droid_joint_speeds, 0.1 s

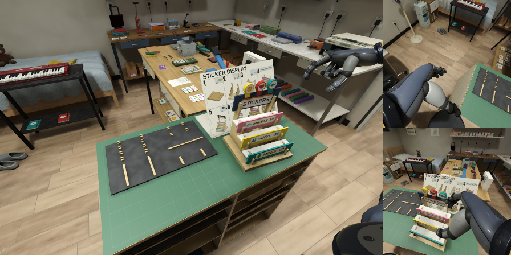R joints 46 71 8 62 94 -101 -3, 465 -580 327, 4 58 -82, 100 -1 5, 70, tips 15 4 124, 24 89 125, 6 89 125, -10 40 66, -22 39 60. L joints 72 94 -28 130 100 -95 108, 375 333 362, 24 -58 -77, -59 -72 36, 96, tips 15 12 123, 21 -106 124, 4 -106 125, -13 -107 122, -28 -104 102. Torso joints 703. Base. Head -20 41. Camera 129 -29 573, 71 -25 -66, -34 -94 0

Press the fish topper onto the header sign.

[-0.15, 0.04, 0.14, 0.03, 0.04, -0.02, -0.01, 0.27, 0.000, 0.000, 0.000, 0.000, 0.000, 0.000, 0.000, 0.000, 0.000, 0.000, 0.000, 0.000, 0.000, 0.000, 0.000, 0.00, 0.01, 0.00, 0.01, 0.01, 0.00, 0.00, 0.00, 0.000, 0.000, 0.000, 0.000, 0.000, 0.000, 0.000, 0.000, 0.000, 0.000, 0.000, 0.000, 0.000, 0.000, 0.000, 0.000, 0.000, 0.000, 0.00, 0.00, 0.00]
